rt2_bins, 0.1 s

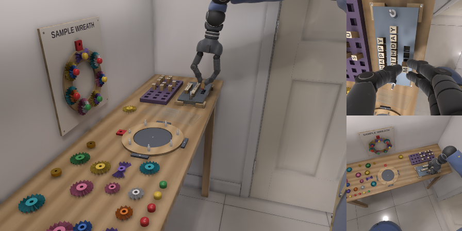R 749 -477 89, 7 14 -99, -95 -29 -11, 8, tips 0 -16 176, 15 14 178, -15 16 178. Base. Camera 218 540 478, 51 -74 -45, -83 -56 0

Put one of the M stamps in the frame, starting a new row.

0 128 128 125 128 128 128 255 128 128 128 128 128 128 128 128 128 128 128 128
